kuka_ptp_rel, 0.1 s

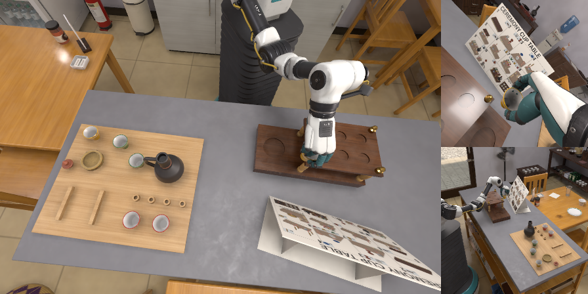R joints 67 -2 63 -13 -92 15, 690 -250 238, 0 0 -100, 95 -32 0, 44, tips 15 16 124, 23 75 126, 6 74 125, -10 42 56, -22 42 51. Torso joints 348. Base. Camera 783 -604 791, -36 19 -91, 41 91 3

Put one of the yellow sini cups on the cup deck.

PTP_REL {A1 0.88, A2 -1.56, A3 -1.76, A4 0.97, A5 1.08, A6 -2.18}
GRIP(28.7)
